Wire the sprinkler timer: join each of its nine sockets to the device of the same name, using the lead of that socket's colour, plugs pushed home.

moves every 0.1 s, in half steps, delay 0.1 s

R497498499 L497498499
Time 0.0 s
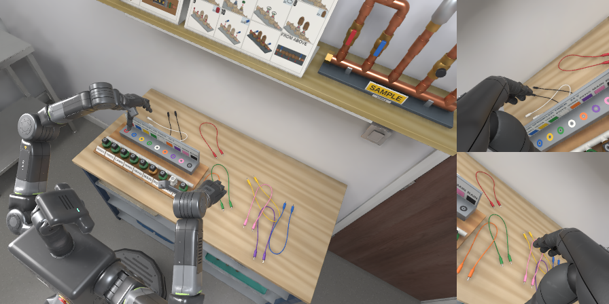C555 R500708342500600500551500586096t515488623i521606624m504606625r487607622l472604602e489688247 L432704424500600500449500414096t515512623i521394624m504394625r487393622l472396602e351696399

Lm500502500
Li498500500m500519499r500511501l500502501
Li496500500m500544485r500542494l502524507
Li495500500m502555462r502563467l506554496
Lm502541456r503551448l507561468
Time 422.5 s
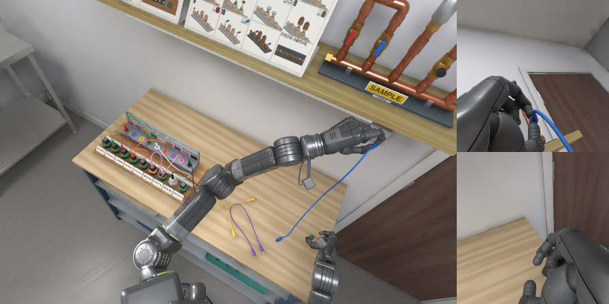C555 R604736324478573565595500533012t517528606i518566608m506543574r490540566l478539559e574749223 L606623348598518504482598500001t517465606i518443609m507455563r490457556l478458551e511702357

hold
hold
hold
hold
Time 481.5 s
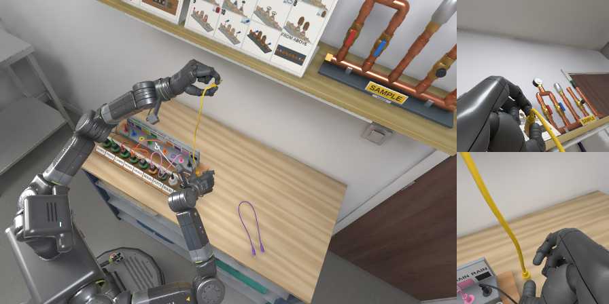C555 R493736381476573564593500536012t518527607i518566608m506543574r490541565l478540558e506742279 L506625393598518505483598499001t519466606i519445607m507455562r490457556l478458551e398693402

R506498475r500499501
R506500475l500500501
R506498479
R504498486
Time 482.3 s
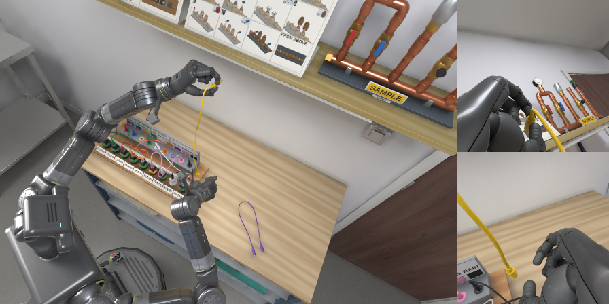C555 R496736375476573564593500536012t518527607i518566608m506543574r490540566l478539560e507743272 L506625393598518505482598499001t519466606i519445607m507455562r490457556l478458551e398693402

hold
Lt500494497i501505498
hold
hold
hold
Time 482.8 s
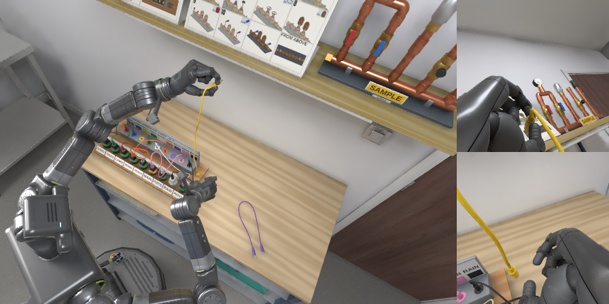C555 R496736375476573564593500536012t518527607i518566608m506543574r490540566l478539560e507743272 L506625393598518505482598499001t518466606i519445608m507455562r490457556l478458551e398693402

R496500499504500494500
R494502502509500489500
R494504502511500484500
R493502504513500481500
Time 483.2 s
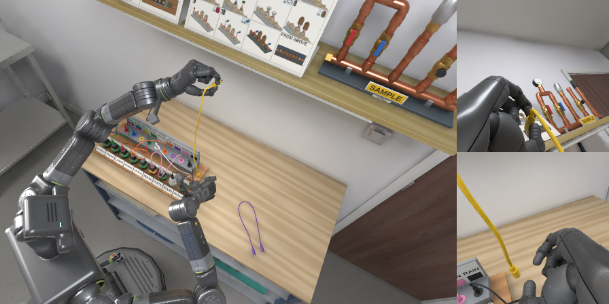C555 R496736376479572566593494536012t518527607i518566608m506543574r490540566l478539560e507744272 L506625393598518505482598499001t518466606i519445608m507455562r490457556l478458551e398693402

R495504504511500482500
R494504502510500484500e499508490
R496502501508502491500
hold
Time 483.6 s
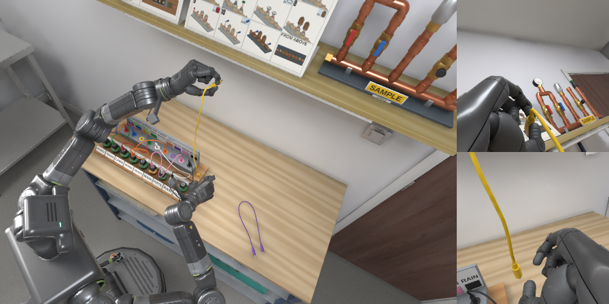C555 R495737377488569572592480535012t518527607i518566608m506543574r490540566l478539560e507746270 L506625393598518505482598499001t518466606i519445608m507455562r490457556l478458551e398693402

R498498501500500500500
hold
R497496499
R494498502
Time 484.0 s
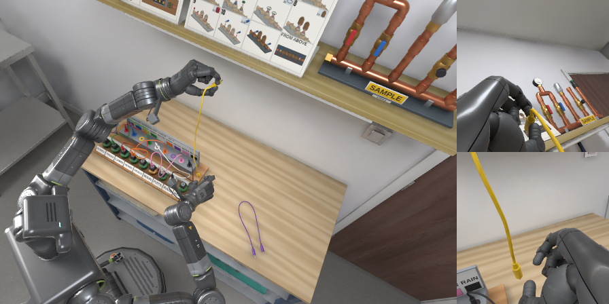C555 R495738377489568572592479534012t518527607i518566608m506543574r490540566l478539560e507747270 L506625393598518505482598499001t518466606i519445608m507455562r490457556l478458551e398693402

R492496507
R490496516
R490494520
R490496520
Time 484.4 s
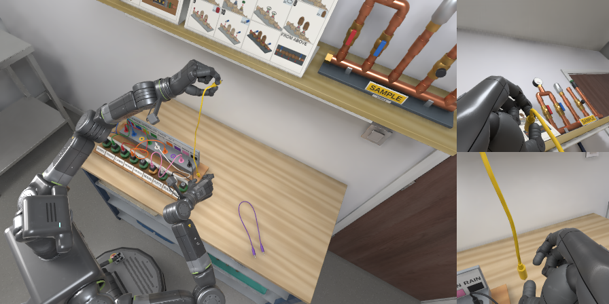C555 R494737379488568572592480534012t518527607i518566608m506543574r490540566l478539560e507746272 L506625393598518505482598499001t518466606i519445608m507455562r490457556l478458551e398693402

R489496516501500497500
R491496511
hold
hold
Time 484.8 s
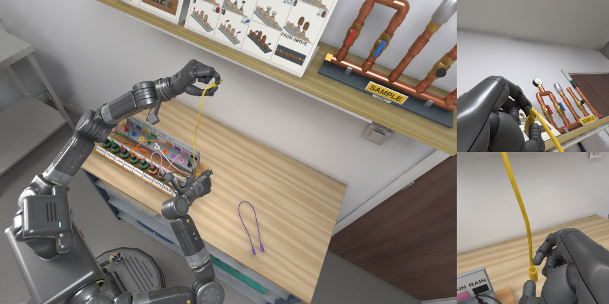C555 R493737382489568572591478534012t518527607i518566608m506543574r490540566l478539560e506746276 L506625393598518505482598499001t518466606i519445608m507455562r490457556l478458551e398693402

hold
Rt500505500i500495500
R499496498
Ri500494500
Rt500502500i501494500
Ri501494500
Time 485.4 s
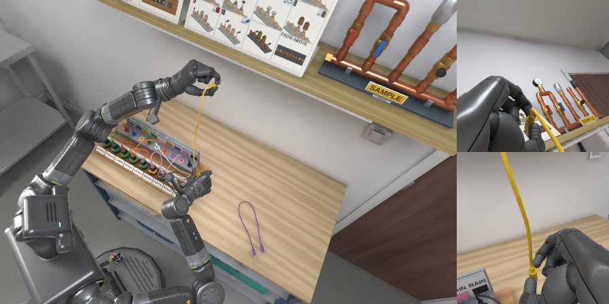C555 R493737382489568572592478534006t518532607i518562608m506543574r490540566l478539560e506746276 L506625393598518505483598499001t518466606i519445608m507455562r490457556l478458551e398693402

Rt500502500i501494500
Rt500500499i500499499
Rt501503498i501496497m500500499r500500499l501500499
Rt501508495i501492494m500500497r500500497l501500497
